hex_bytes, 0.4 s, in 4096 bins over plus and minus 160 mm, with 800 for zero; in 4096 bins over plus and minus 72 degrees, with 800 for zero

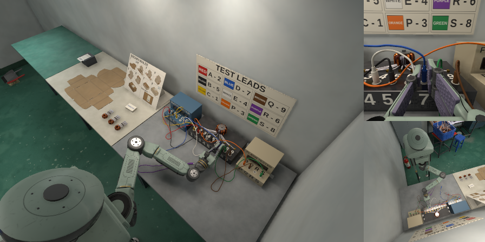R 184 1034 647, 69 -1 72, 72 0 -69, 10. Base. Camera 1122, -3 77 64, 100 4 0

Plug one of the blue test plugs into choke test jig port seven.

7E08007FE800800800FFF800800800
